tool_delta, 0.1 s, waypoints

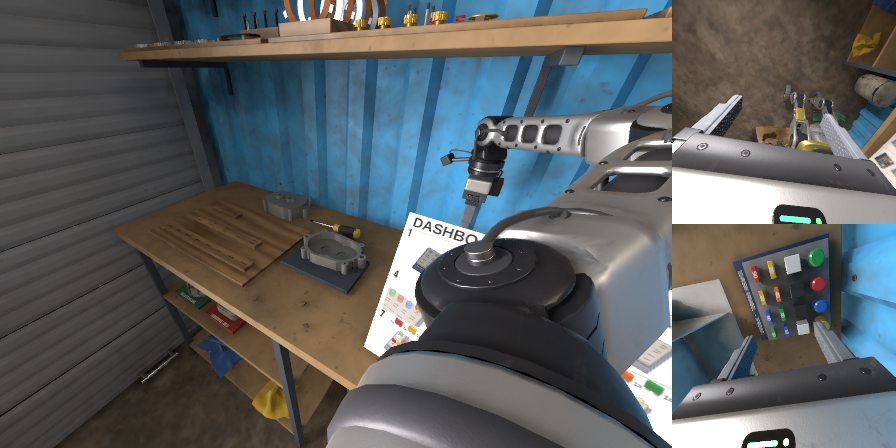R 329 319 534, -1 100 0, 54 1 84, 80. L -413 152 -186, 0 100 0, 53 0 85, 110. Base. Head -58 32. Camera 507, 0 53 85, 100 0 0

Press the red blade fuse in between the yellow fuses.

R496503499499499501500 L500500500 B500500500 E501500
